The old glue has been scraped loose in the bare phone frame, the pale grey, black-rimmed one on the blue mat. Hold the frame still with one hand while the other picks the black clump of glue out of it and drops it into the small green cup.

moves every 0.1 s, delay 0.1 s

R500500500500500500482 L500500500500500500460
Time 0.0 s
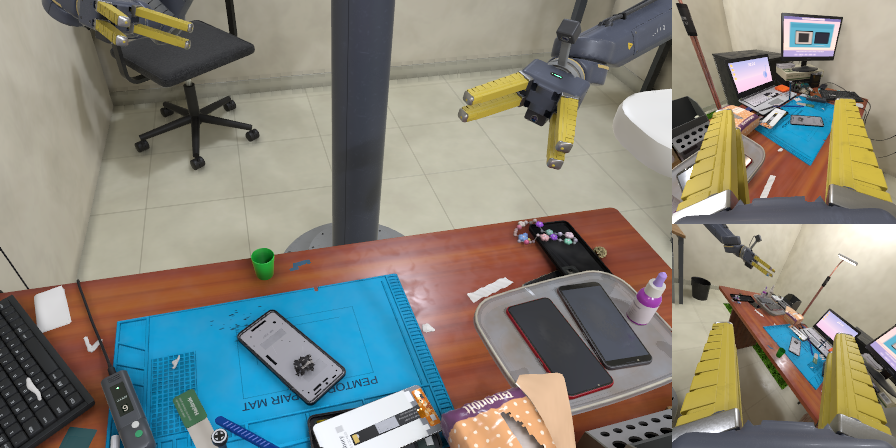C543 R425594470582507443450462423110e390629580 L557600404436507424424486563110e664578498

R504503491503501501500 L494503497501502498460
R511508477507502501500 L485506491502505494460
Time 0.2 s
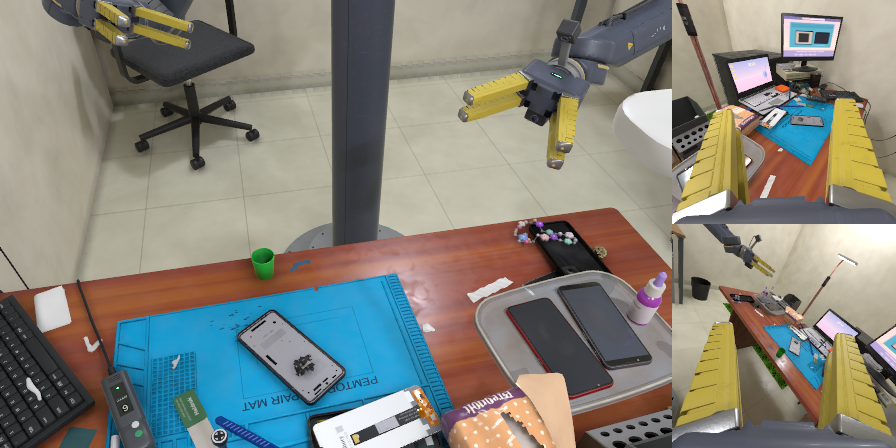C543 R425594470582507443450462422110e390629580 L557601404435507424424486563110e664578498

R516512466509503502500 L478509486504508492500
R518514463511504503500 L476511485505509491500
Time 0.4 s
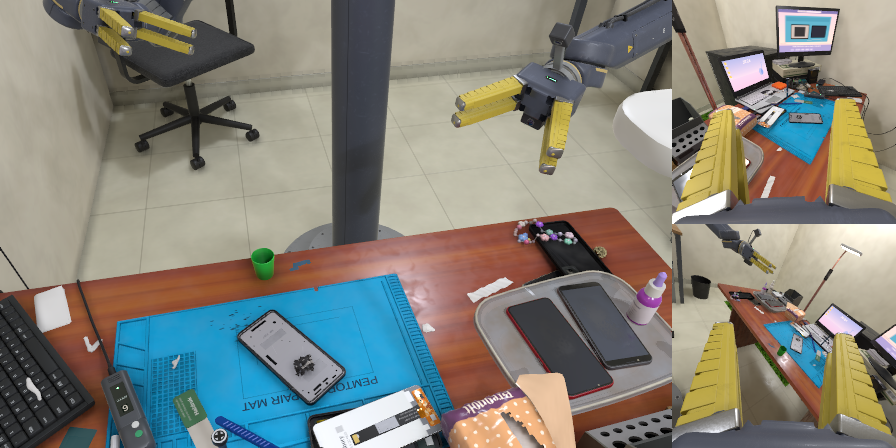C543 R428596464581511443449466421106e389628576 L553602401433512427426489566110e663577495

R518514462512505503500e500500465 L476512486505510490500
R518516460512505503500 L475512486504510489500
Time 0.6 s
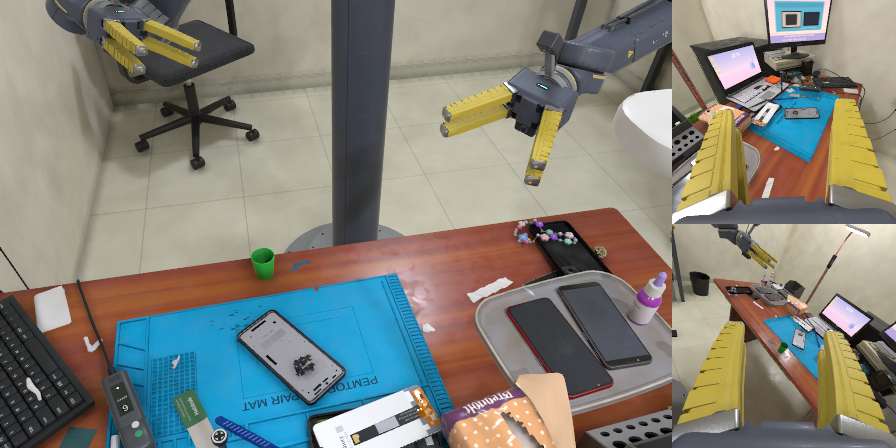C543 R432599456579518442447472420092e388628569 L548605399429518432430491571110e660573488

R519517459512505503500 L475512485504510489500
R519519458512505503500 L473514484505510489460
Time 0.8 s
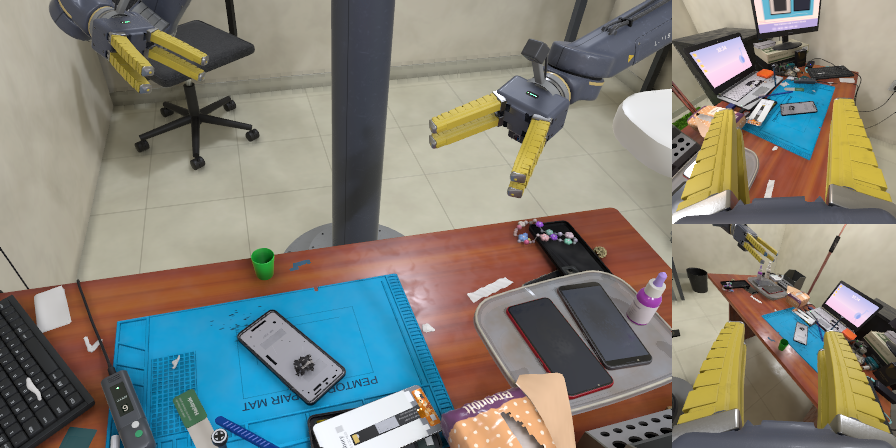C543 R436603448577524441445478419092e389628561 L542607396426526438435495576104e656568480

R520520456513505503500e509497456 L472515483506511489460
R522522454514505503500e512497452 L471516483506512488460
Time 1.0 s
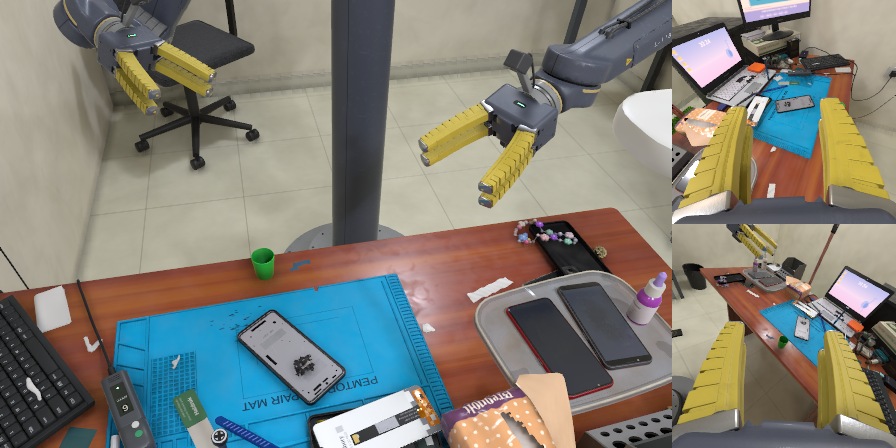C543 R440607439575531441443484419092e389627553 L537610392423533445441497580080e651562472

R522523454515506504500e514494451 L471517483505512487460
R522524454514506504500e516493452 L471517483505511487473
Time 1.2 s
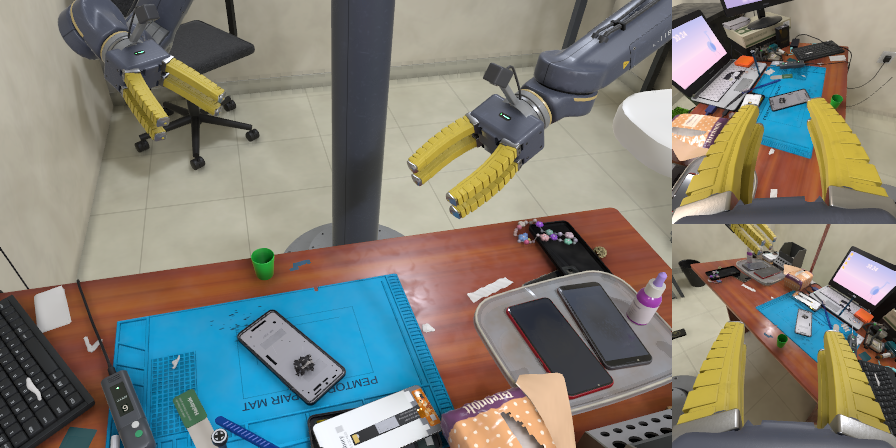C543 R444611429572538442441491420092e392627543 L530614388422542453448498585053e643554462

R522525453513505505500e518492452 L471518482506511487500
R522527454511504506500 L470520481506509486500e444477467
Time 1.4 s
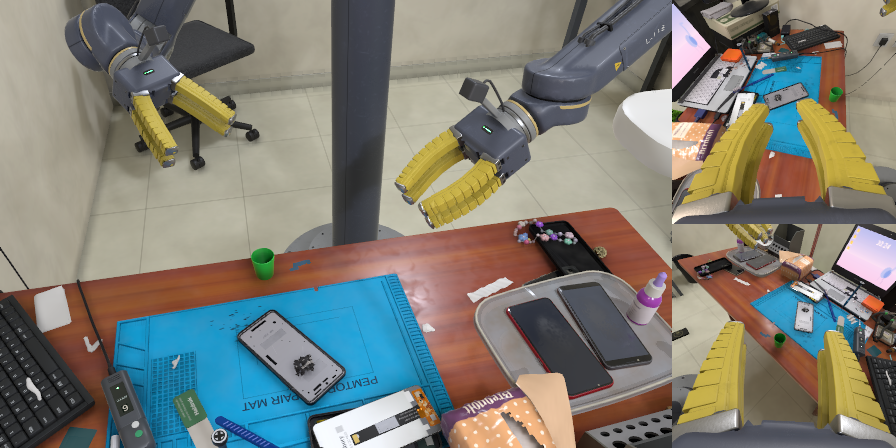C543 R449617419569546444438497422092e395625533 L524617385423550461455500589033e633547454

R521527454508504507500 L468523480506504486500e439482470
R521528455507503508500 L466526480507498487500e434485473
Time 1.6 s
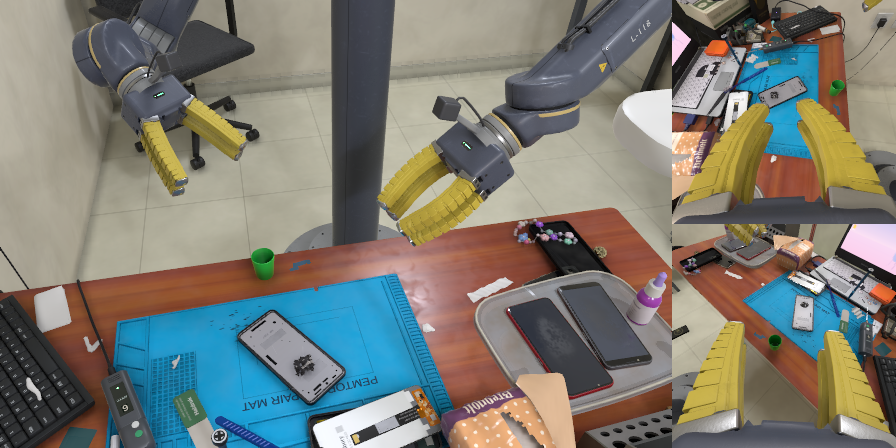C543 R454622409566553446436501423092e399623522 L518622381426559468461500592033e622542447

R522529455507503508500 L464528478507495487500e427487476
R521531456506503508500 L465531478507493487500e425494481
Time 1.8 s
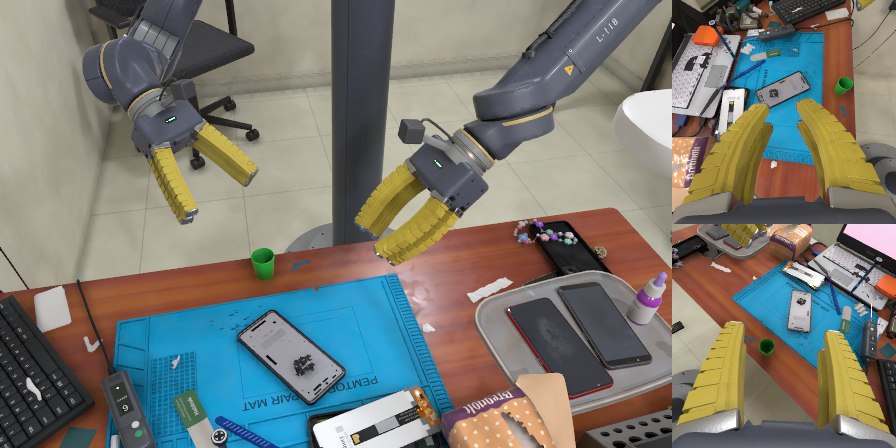C543 R458628400562559448435501424092e404621513 L511627376432567470459499591033e608540442

R521532458506503508500 L465531479507492487500e425503486
R521534459506503508500 L467534480507492486500e429516492
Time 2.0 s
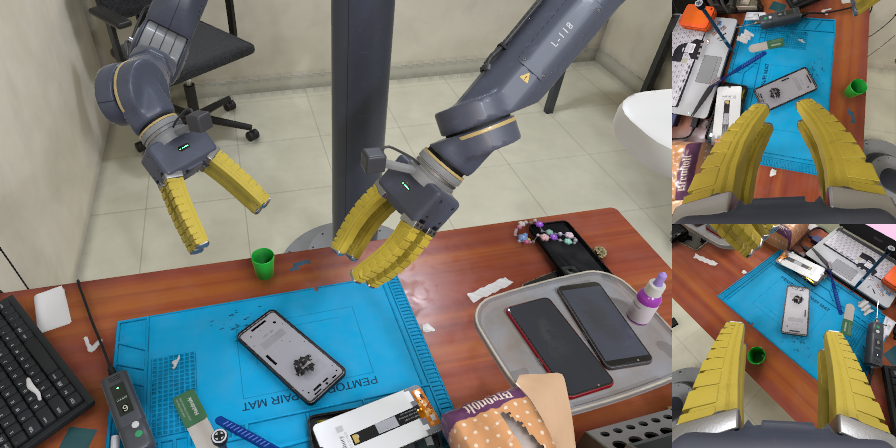C543 R462635391558564450434501425092e410618505 L503634371440575471455498589033e593539438

R522536461507503508500e533478461 L469537481506493486500e431529498
R519536466506503508500e530477465 L474538484506493488500e439537503
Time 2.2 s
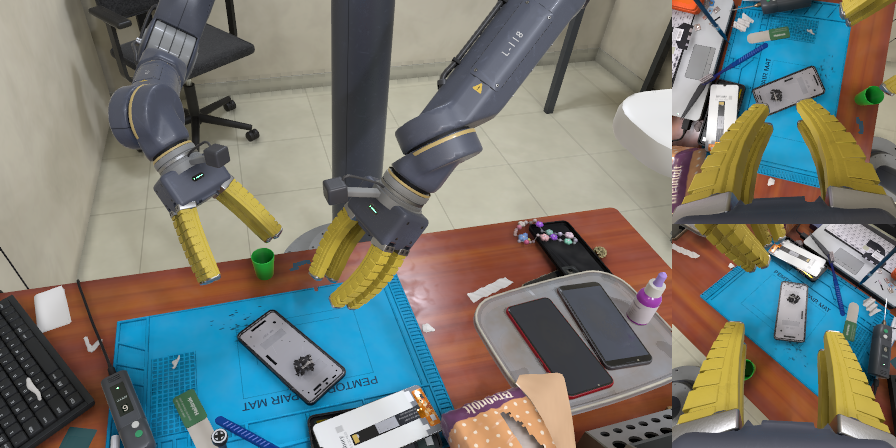C543 R467642382553570452432501426092e417615496 L497641367450582472450499587033e578542436

R515533473505503507500e530480472 L479535488505494490500e448541508
R511528482 L486528493503495493500e464537509
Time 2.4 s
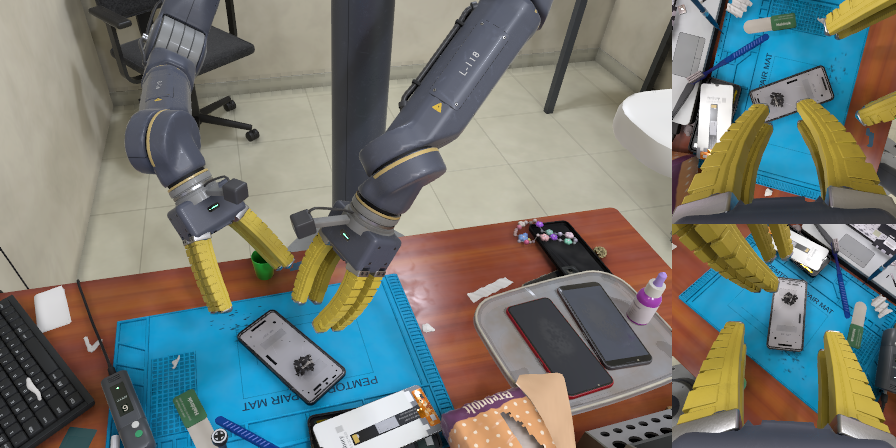C543 R470649375549575454431501428092e424609488 L492648364458587474446499584033e565550437

R508520489501501502500 L493521497
R504512495 L498513499
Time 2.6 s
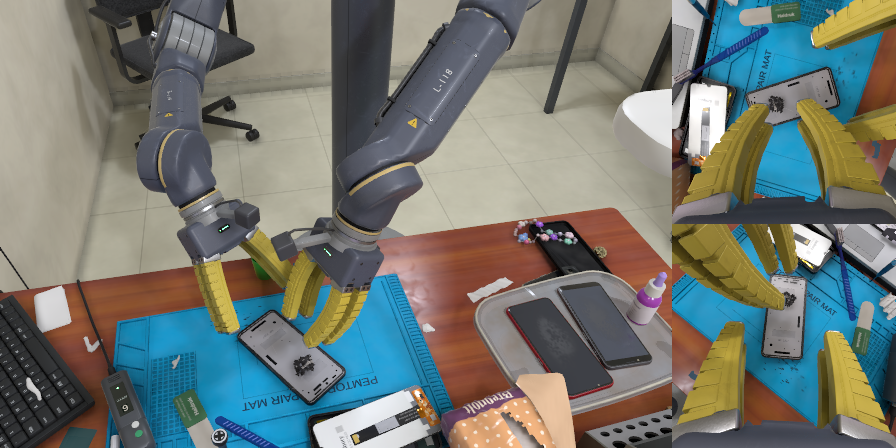C543 R472655372547576455430501428092e430606484 L489653362462589474444500583033e557558439

R503505498 L499507500
R500502500 L499503500500500500500
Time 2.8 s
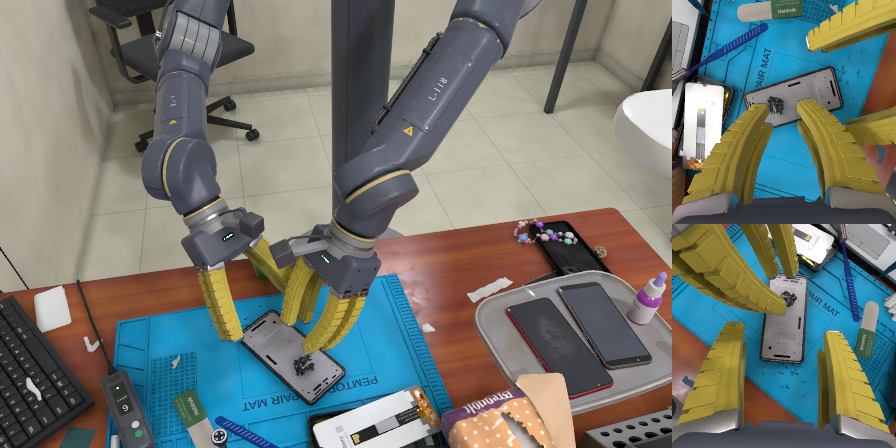C543 R473657371546577455430500428092e432606483 L489656362462589474444500583033e555562440

hold
hold
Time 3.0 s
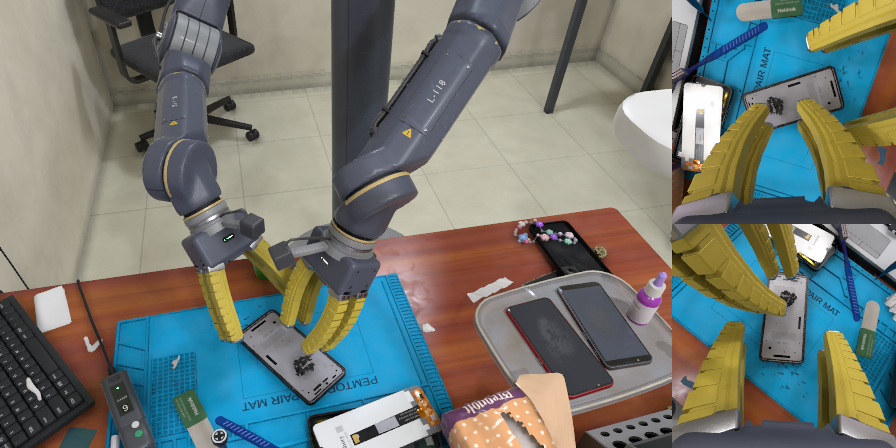C543 R473657371546577455430500428092e433606483 L488656362463589474444500583033e554563440

R500508500
R500515500
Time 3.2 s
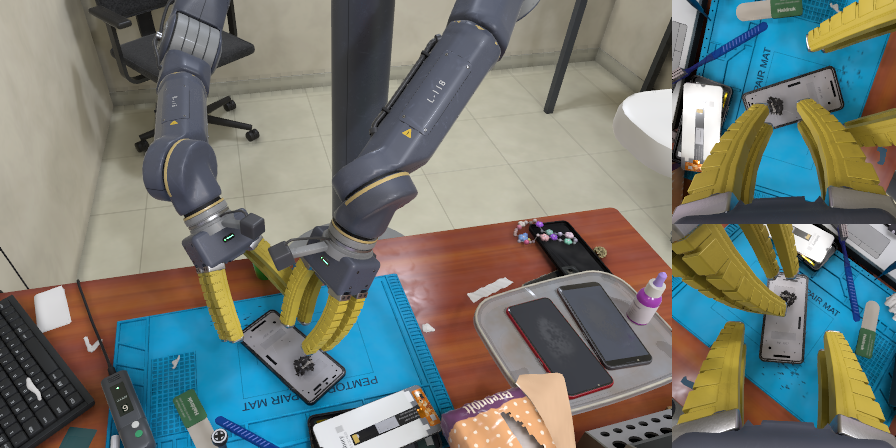C543 R473657371546577455430500428092e432606483 L488656362463589474444500583033e554563440

R500517500
R500513500
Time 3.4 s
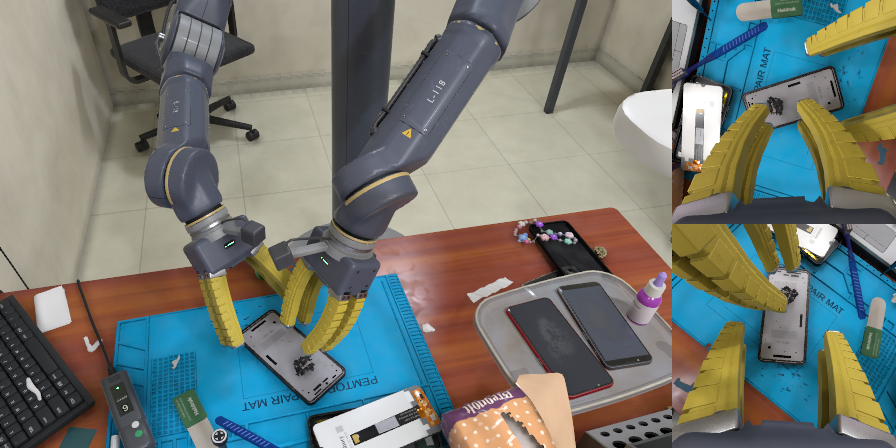C543 R473661371546577455430500428092e434606483 L488656362463589474444500583033e554563440

R499510500
R499507500
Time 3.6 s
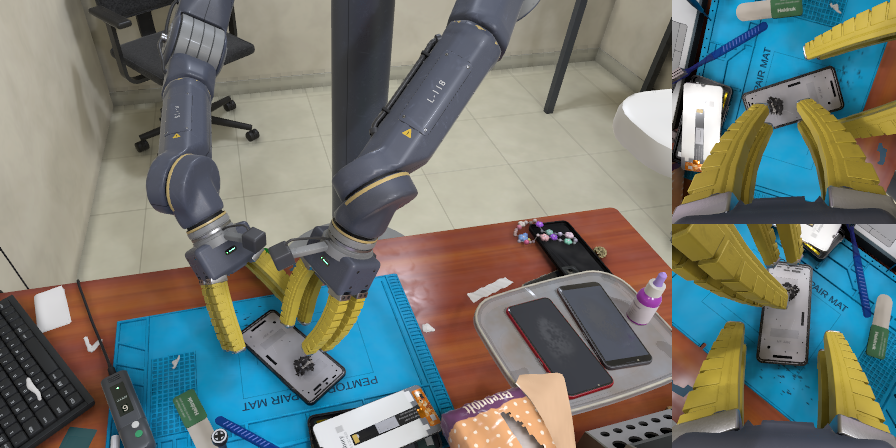C543 R473663371546577455430500428092e435606482 L488656362463589474444500583033e554563440

hold
hold
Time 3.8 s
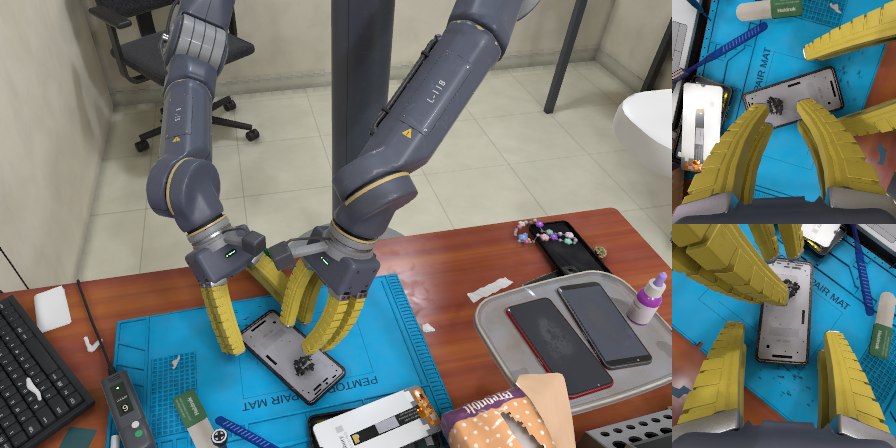C543 R473665371546577455430500428092e435606482 L488656362462589474444500583033e554563440

hold
R500500500500501500477
hold
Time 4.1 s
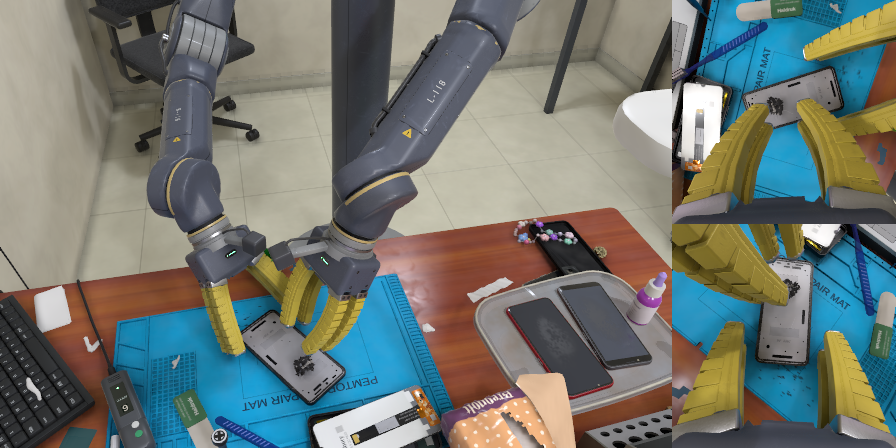C543 R473665371546577455430500428092e435606482 L488656362462589474444500583033e554563440

R500500500500500500500
hold
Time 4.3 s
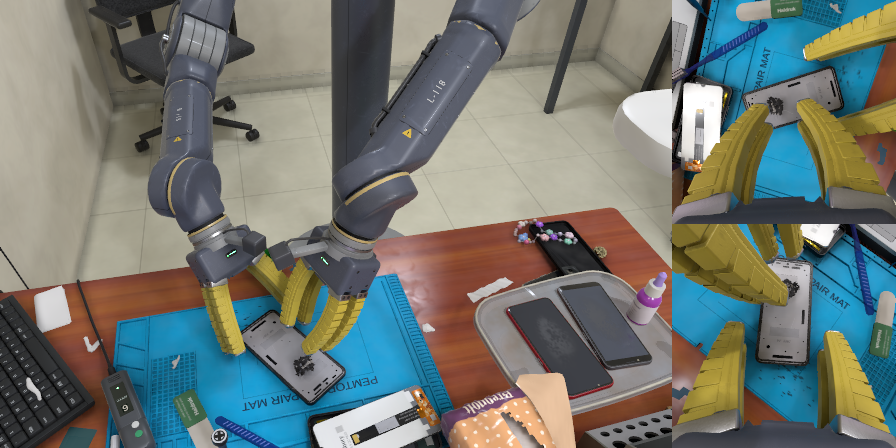C543 R473665371546577455430500429089e435607483 L488656362462589474444500583033e554563440

hold
hold
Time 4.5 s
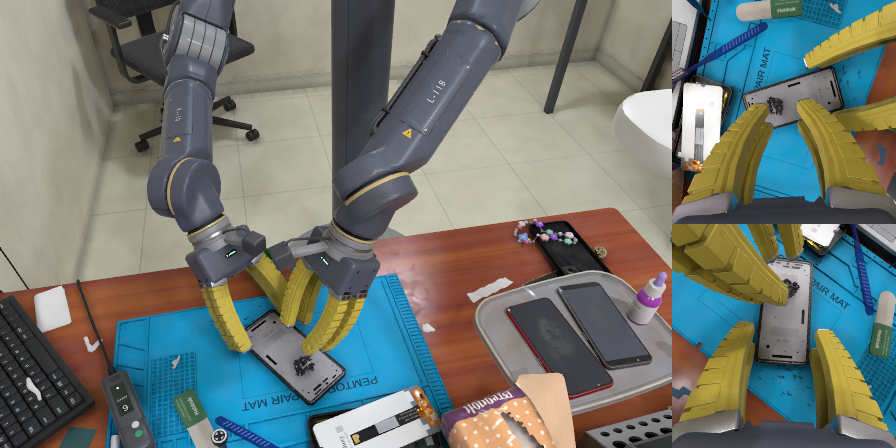C543 R473665371546577455430500429072e435606482 L488656362462589474444500583033e554563440

R500501500500498500500
R499501502500494500496 L499501500
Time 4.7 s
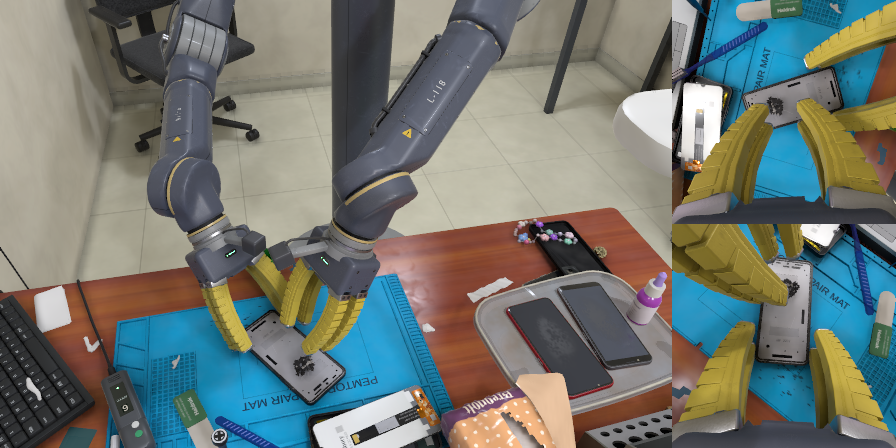C543 R473665371546577455430500429072e435606482 L488656362462589474444500583033e554563440

R497501504500490500500 L497502501500501500500
R496501506500486500500 L494503502500503500500
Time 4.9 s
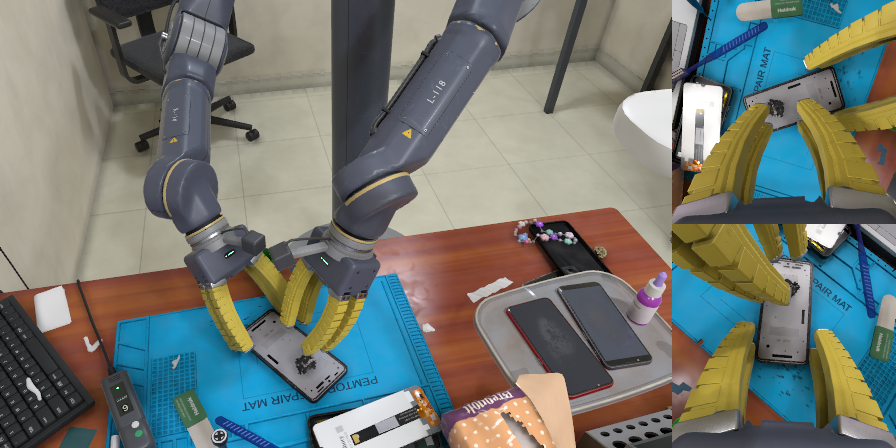C543 R473665371549576457434500425072e435605482 L488656362462589474444500583033e554563440

R495500506500485500500 L494503502500503500500
R496500506500486501500 L494503502500503500500
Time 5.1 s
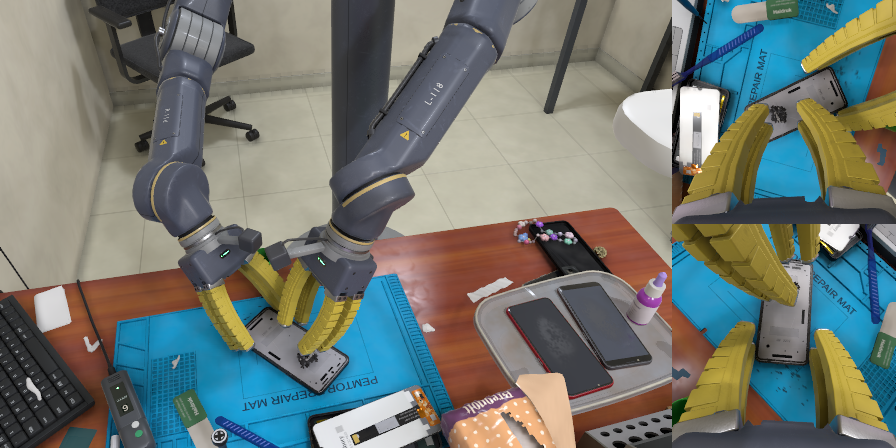C543 R472665373553576463442500418072e435603480 L487657363462589475446500584033e553564440

R497501505501489501500 L494503503
R498500503501492500500 L495502502500502500500
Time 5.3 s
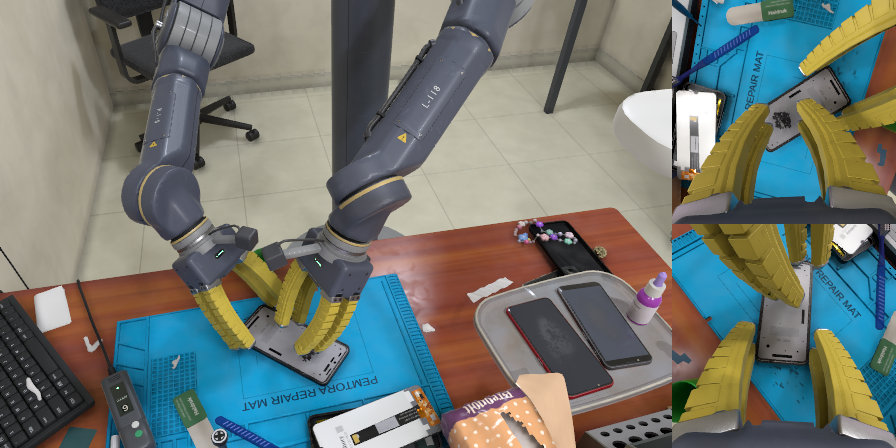C543 R471665374556577468450500413072e435599477 L486657363461589476447500585033e552565441

R499500502500495500500
hold
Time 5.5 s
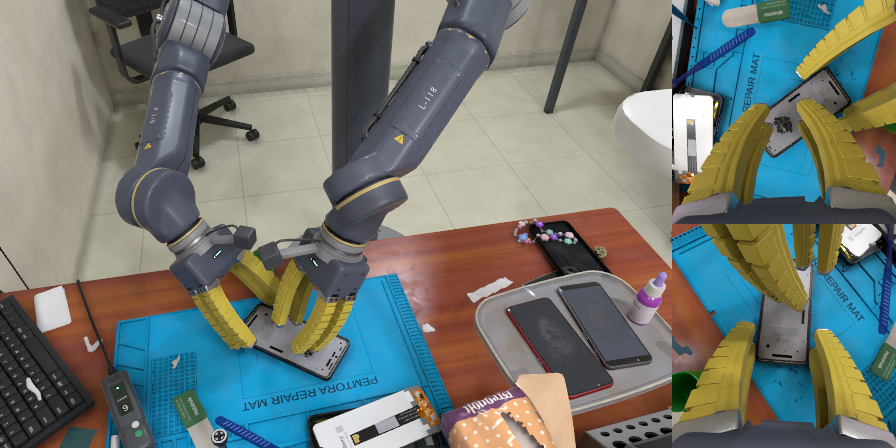C543 R471665374558576471455500411071e437596475 L485658363461589477449500586033e551566441

L500500500
hold
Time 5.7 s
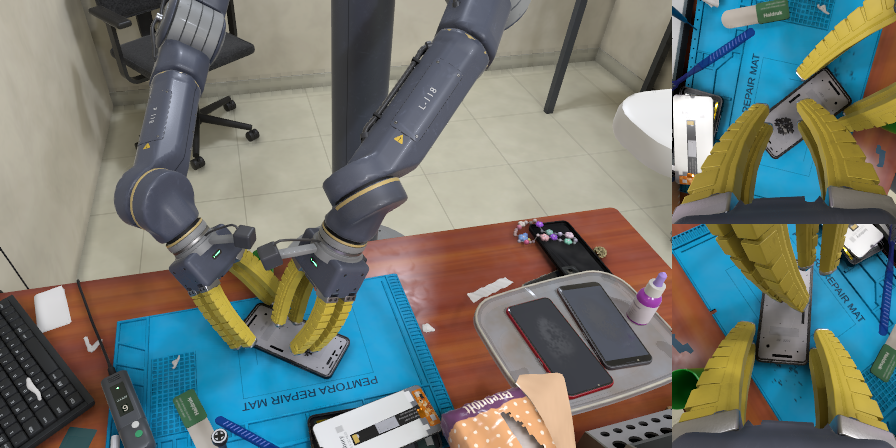C543 R471665375558577471456500410071e437595474 L485658363461589477449500586033e551566441

hold
L500506500
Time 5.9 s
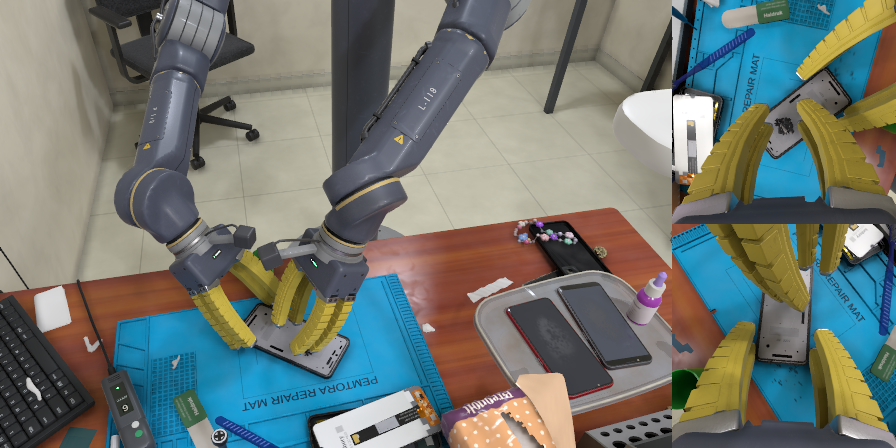C543 R471665375558577471456500410072e437595474 L485658363461589477449500586033e551566441

L501511500
L501513500
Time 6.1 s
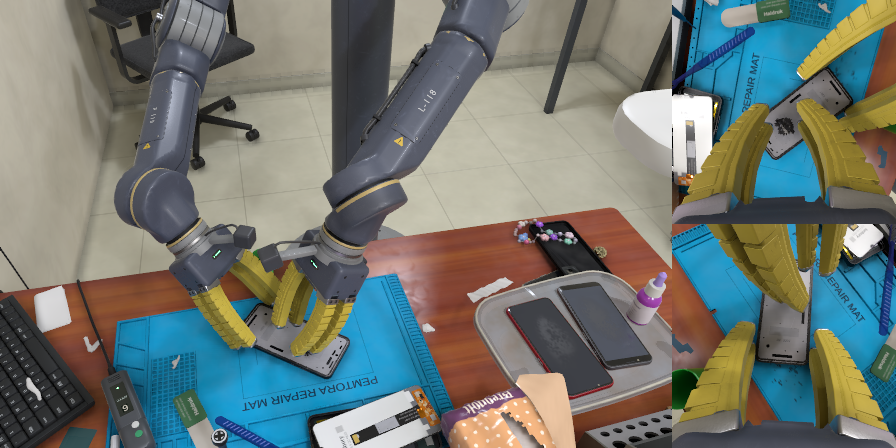C543 R471665375558577471456500410071e437595474 L485659363461589477449500586033e550567442

L500511499
L500510499
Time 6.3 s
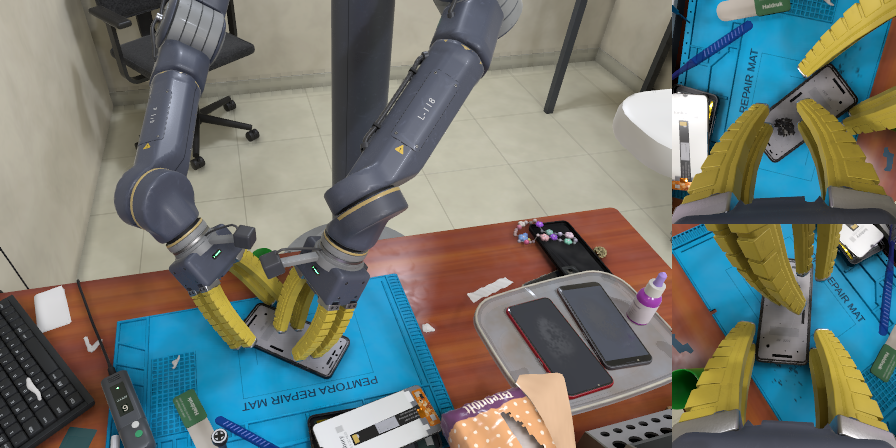C543 R471665375557577471456500410072e437595474 L485662363461589477449500586033e549570443

L500509500
L501505499
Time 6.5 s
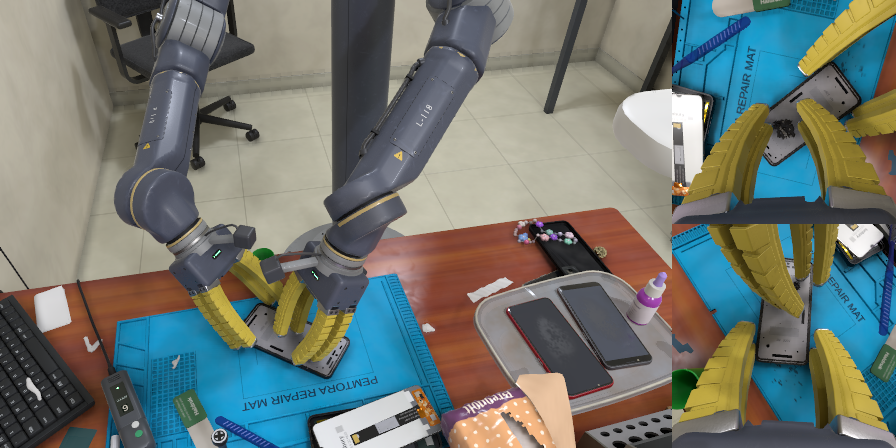C543 R471665375558577471456500410072e437595474 L485664363461589477449500586033e547573444

L500504500
L500503500500500500497
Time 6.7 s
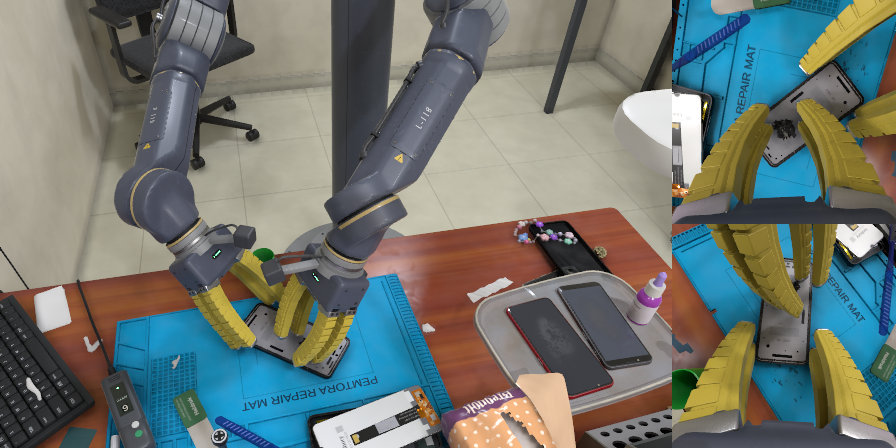C543 R471665375558577471455500410071e437595474 L485664363461589477449500586033e546574445

L500503500500500500496
L500502500500500500508
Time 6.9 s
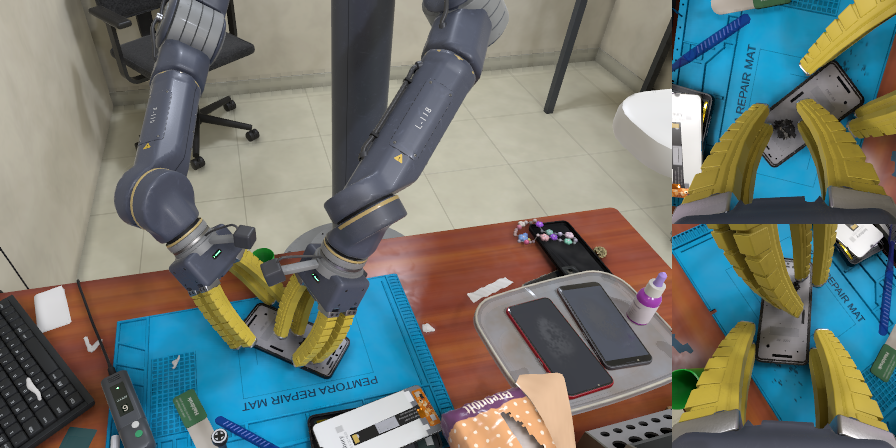C543 R471665375557577471455500410071e437595474 L485664363461589477449500586033e546575445

hold
hold
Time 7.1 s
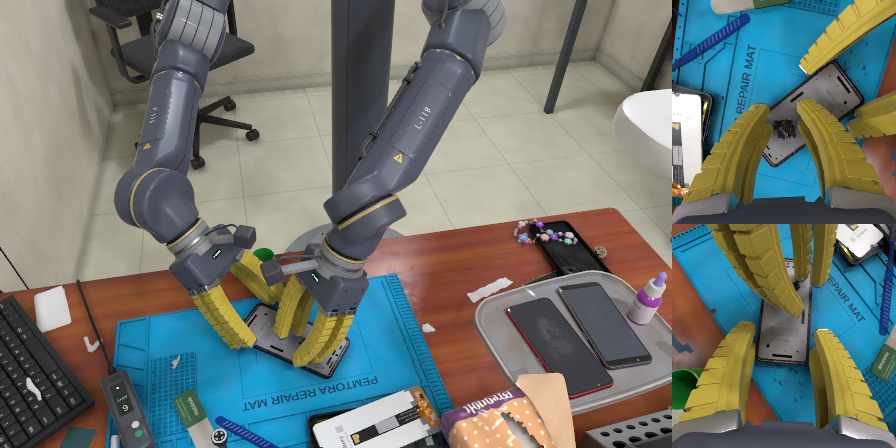C543 R471665375557577471456500410071e437595474 L485664363461589477449500586032e546575445

hold
hold
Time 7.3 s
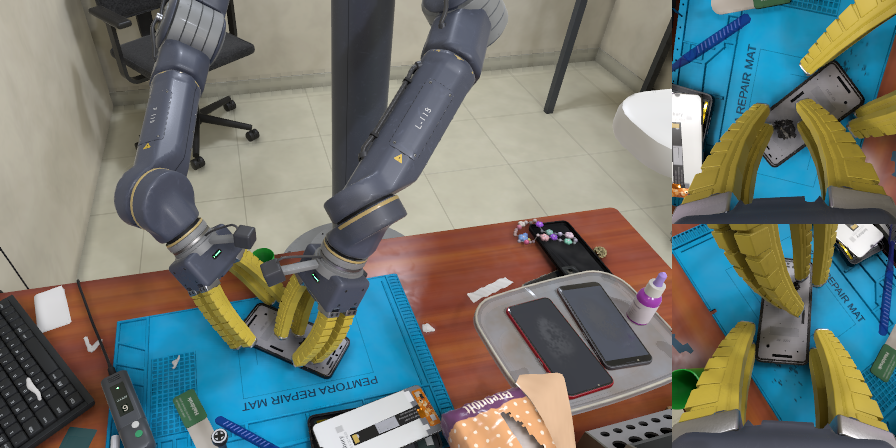C543 R471665375558577471455500410071e437595474 L485664363461589477449500586032e546575445

hold
L500503500500500500490
L500503500500500500490
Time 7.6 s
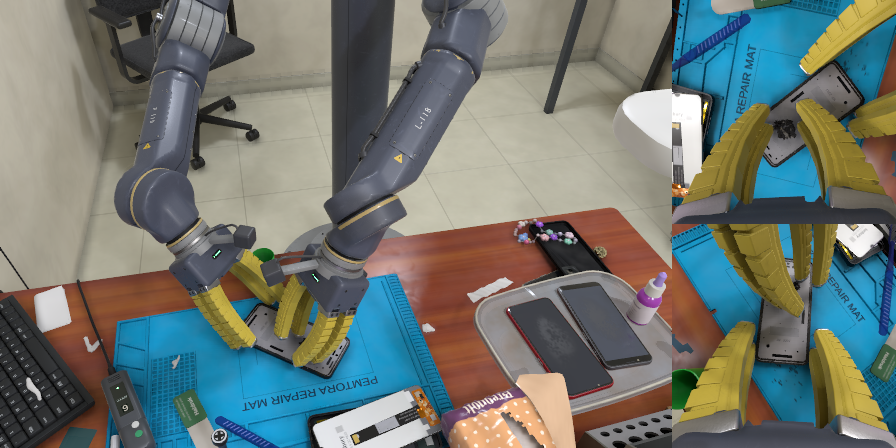C543 R471665375558577471456500410071e437595474 L485664363461589477449500586032e546575445

L500502501500500500490
hold
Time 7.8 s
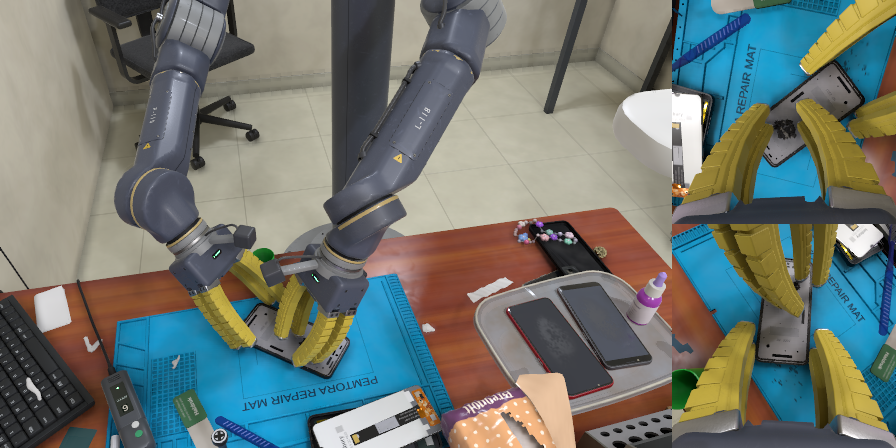C543 R471665375558577471455500410071e437595474 L485665363462589477449500586032e545575445

hold
L500502500500500501490
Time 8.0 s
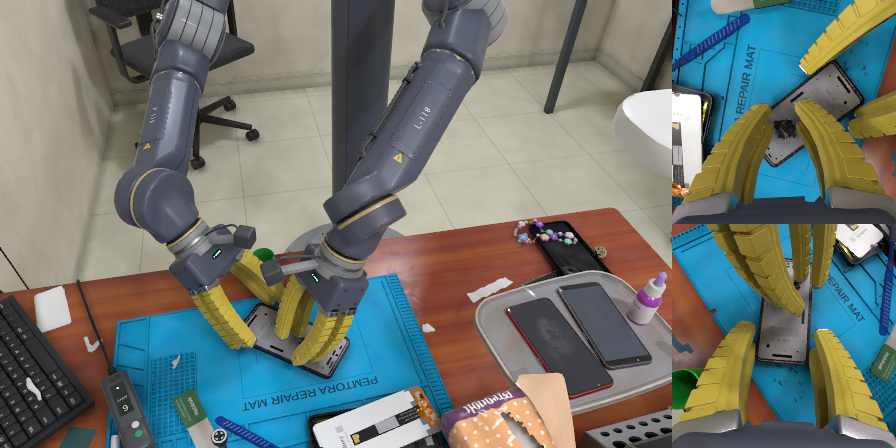C543 R471664375557577471456500410071e437595474 L485665363462589477449500586024e546574445

L500502500500500501490
L500502500500500500490
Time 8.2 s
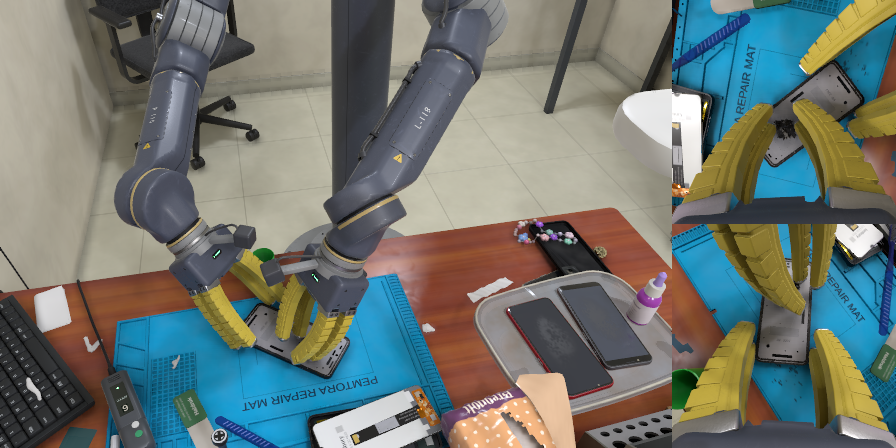C543 R471664375558577471456500410071e437595474 L485665363461589477449500586024e546575445

hold
hold
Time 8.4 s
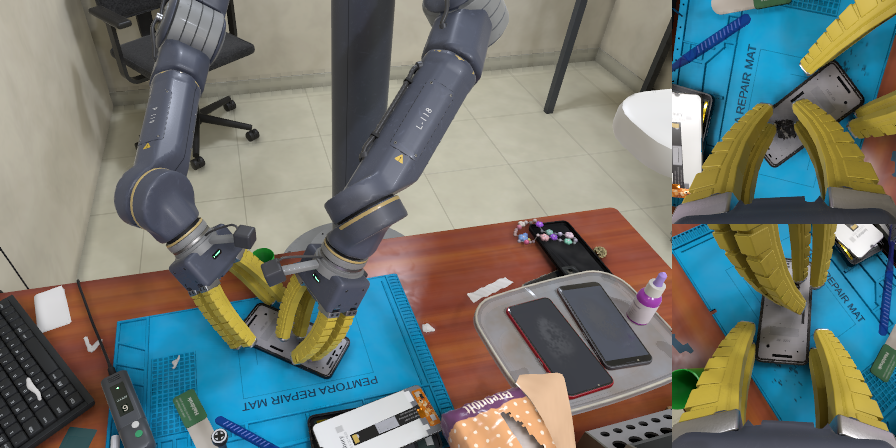C543 R471664375557577471456500410071e437595474 L485665363461589477449500586020e546575445

hold
hold
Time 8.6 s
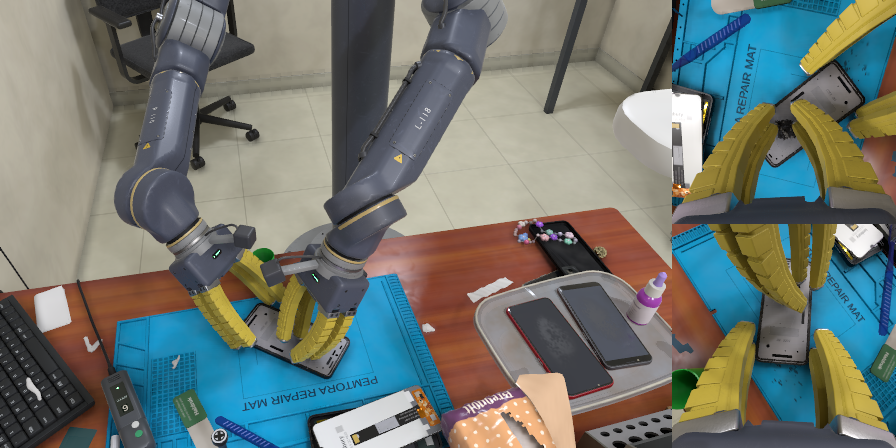C543 R471664375557577471456500410071e437595474 L485665363461589477449500586018e546575445

L500500501
L500497501500500500509
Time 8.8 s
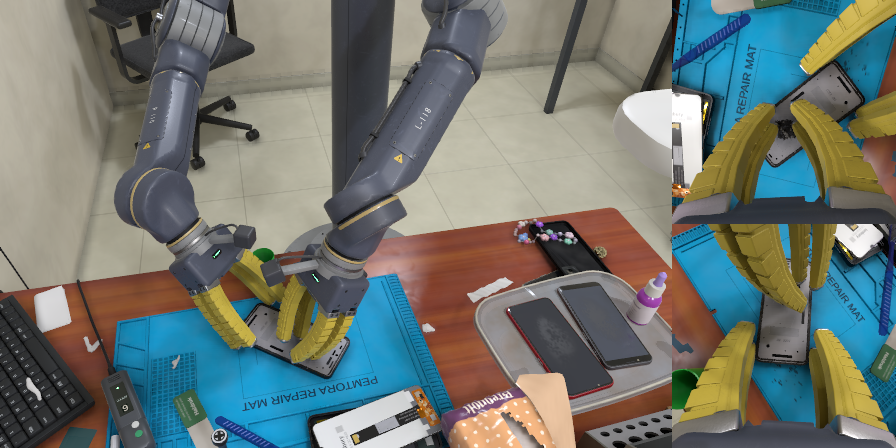C543 R471664375558577471456500410071e437595474 L485665363461589477449500586018e546575445

L500491500
L500484500
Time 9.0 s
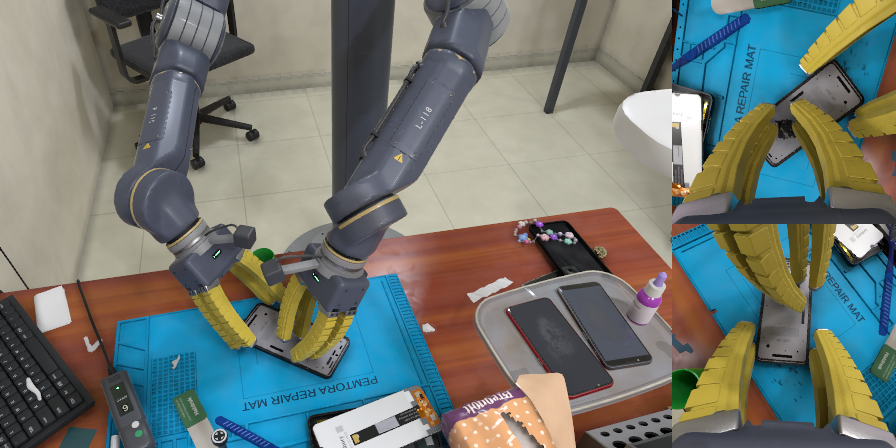C543 R471664375558577471456500410071e437595474 L485664363461589477449500586017e547574444

L500480500
L500480500500500500507
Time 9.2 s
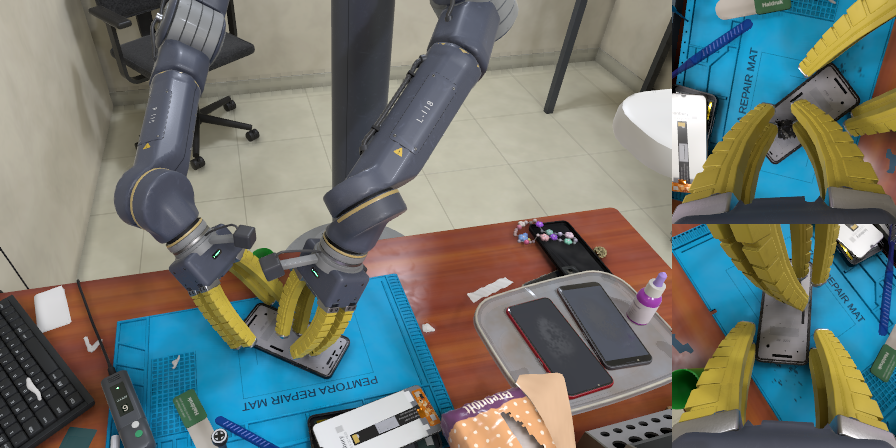C543 R471664375558577471456500410071e437595474 L485661363461589476449500586019e549570443

L500486500
L501493500
